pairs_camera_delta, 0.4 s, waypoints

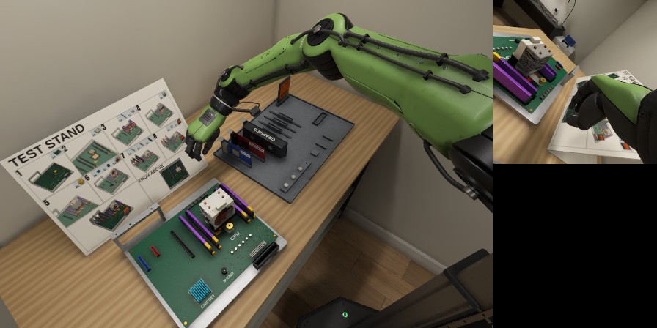R -129 -31 814, -25 63 74, -63 47 -62, 14, tips 15 32 125, 23 61 125, 6 62 125, -10 40 66. Base. Camera 730, 0 -63 -78

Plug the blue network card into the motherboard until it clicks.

position x=+96 y=-40 z=+44 rotation rx=+2.8 ry=+3.6 rz=-9.6 grip=-1 thumb thumb_x=+0 thumb_y=+0 thumb_z=+0 index index_x=+0 index_y=+0 index_z=+0 middle middle_x=+0 middle_y=-1 middle_z=+0 ring ring_x=+0 ring_y=+0 ring_z=+1 | base forward=+0 left=+0 turn_left=+0.0
